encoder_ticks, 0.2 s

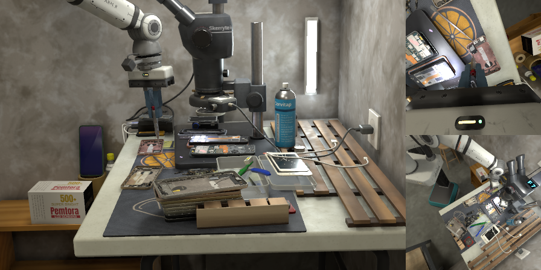R joints -90 64 55 -3 58 160, 67 729 106, 4 5 -100, -93 -36 -5, 10. Torso joints 508. Camera 1230 -196 450, -70 66 -27, 69 72 -4
1022,2779,2671,2018,2712,3871,10,508

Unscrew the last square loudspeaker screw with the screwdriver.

1022,2779,2672,2018,2711,3870,1,508
